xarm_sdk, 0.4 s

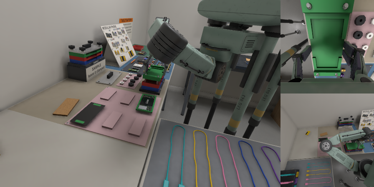R 366 -236 82, 0 0 -100, 72 -69 0, 92. Base. Camera 867 466 381, -45 -76 -46, -88 47 9
arm.set_servo_cartesian([366.3, -236.0, 81.7, 180.0, -0.1, 46.3])
arm.set_gripper_position(649)
base.move(0.0, 0.0, 0.0)

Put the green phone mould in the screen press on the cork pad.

arm.set_servo_cartesian([366.3, -235.9, 62.1, 180.0, -0.1, 46.3])
arm.set_gripper_position(608)
base.move(0.0, -0.1, 0.0)
